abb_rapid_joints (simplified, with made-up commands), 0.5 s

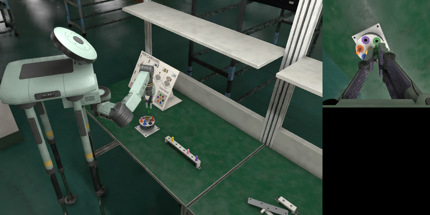R joints 81 112 -59 131 -53 97 -30, 515 -27 973, 0 0 -100, 100 -1 0, 8. Torso joints 585. Base. Camera 199 -1408 2013, 22 77 -60, 96 -28 0
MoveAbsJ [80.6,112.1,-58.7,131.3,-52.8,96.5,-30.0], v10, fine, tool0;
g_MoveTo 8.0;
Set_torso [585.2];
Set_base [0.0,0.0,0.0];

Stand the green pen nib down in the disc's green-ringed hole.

MoveAbsJ [80.3,110.0,-63.6,135.1,-57.5,93.1,-28.9], v80, fine, tool0;
g_MoveTo 5.6;
